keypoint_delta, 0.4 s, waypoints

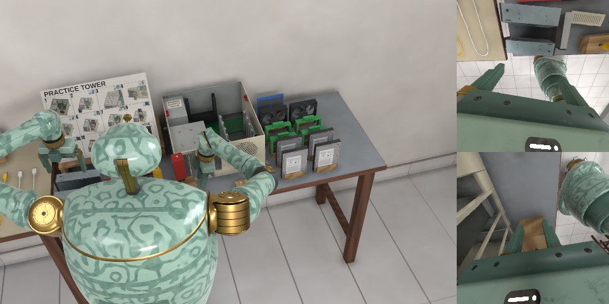R -183 1386 1242, -21 98 -6, 31 0 -95, 38. L -618 1158 1116, 0 100 0, 100 0 -2, 110. Base. Camera 2238, -4 70 71, 100 6 0

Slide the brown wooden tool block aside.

R471512493501499499501499499 L500500500
